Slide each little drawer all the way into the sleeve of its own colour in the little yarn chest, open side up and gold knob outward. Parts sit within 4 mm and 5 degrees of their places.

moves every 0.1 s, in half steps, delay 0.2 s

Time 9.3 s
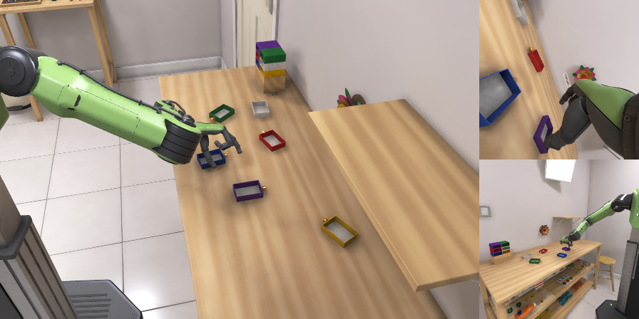C541 R493707484550573453584473547050t515503625i515591625m506544574r490540566e465645430

R600510443484488484500
R601512446485488489500
R602516448487490495500
R604522449491490499500
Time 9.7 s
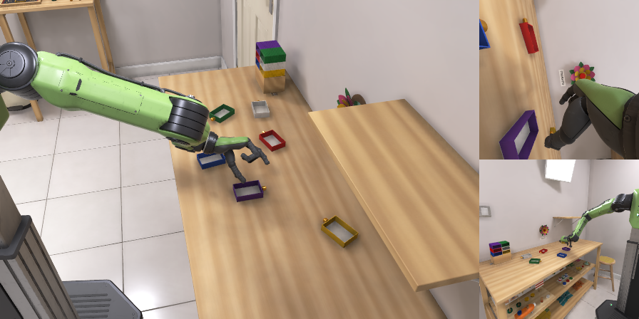C541 R515710471561561450576471558050t515503625i515591625m506544574r490540566e470631431

R602522448494492506500
R599516442492494509500
R594504434487494506500
R586496428482496503500
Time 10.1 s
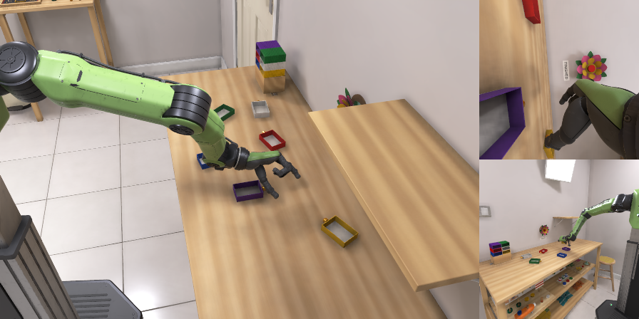C541 R537714460562560450574477564050t515503625i515591625m506544574r490540566e471628431

R577492427478500501500
R559498439480500502500
R538506459485500505500
R518506481
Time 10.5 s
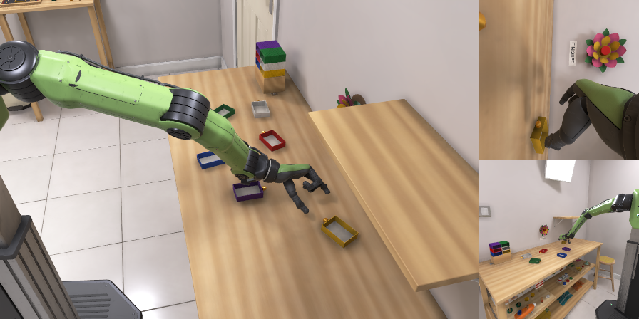C541 R552713446561555443573487567050t515503625i515591625m506544574r490540566e470629429

R505502496497500501500
hold
hold
hold
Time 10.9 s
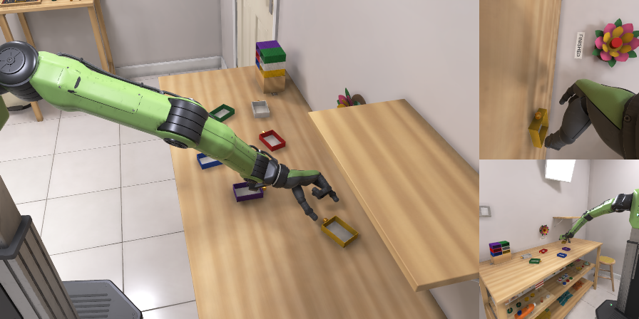C541 R555714442560553440574493567050t515503625i515591625m506544574r490540566e469633426

hold
hold
R497498501
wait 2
R500500500
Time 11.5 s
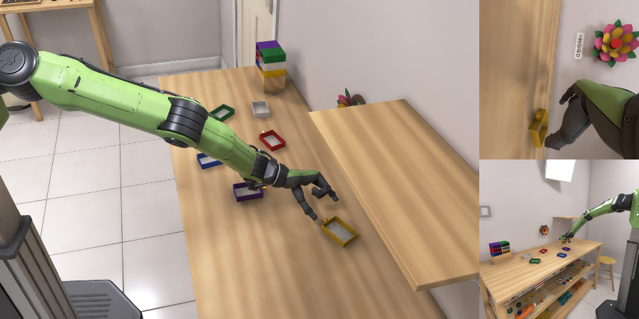C541 R555714442560553440573492568050t515503625i515591625m506544574r490540566e469633426

hold
R504504498497502501500
R512514495492504502500
R516524488491508504500
R518532481496510507500
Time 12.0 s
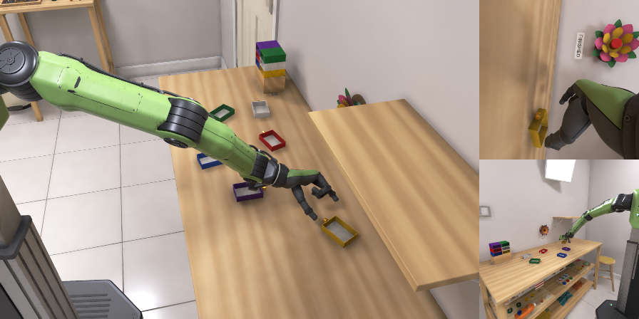C541 R556714442560552439574494567050t515503625i515591625m506544574r490540566e468637426

R518532478500508507500
R513528482505502507500
R510520487508500507500t500504500i500495500
R509516489506500506500
